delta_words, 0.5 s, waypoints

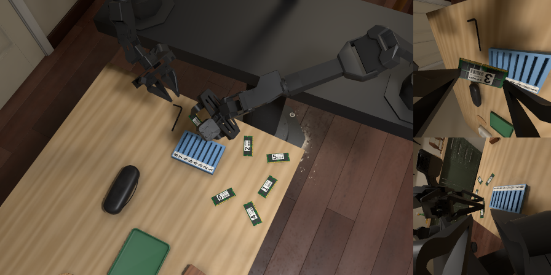R -126 975 573, 59 53 -61, -74 65 -15, 28. L -53 1030 509, -62 78 8, 58 53 -62, 64. Camera 1162, -3 91 41, 100 3 0

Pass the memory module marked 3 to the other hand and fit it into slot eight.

R right 29 down 29 near 32 tipaway 10 cw 4 tipright 7 open 1 L right 1 down 1 near 1 tipnear 30 cw 38 tipleft 4 close 3
